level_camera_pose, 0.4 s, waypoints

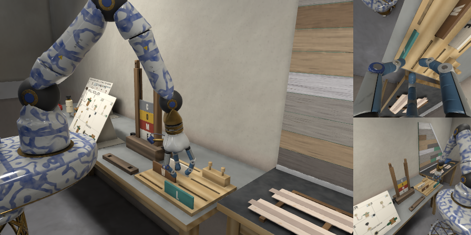R 17 416 807, 13 99 8, 74 -15 66, 34, tips 0 -25 146, 21 13 147, -22 13 147. Base. Camera 497, 0 27 96, 100 -2 0
R504604452513599508574485566034t500500500i500500500m500500500 B500500500

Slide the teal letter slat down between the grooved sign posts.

R504611448507600506574490567034t500499500i501500500
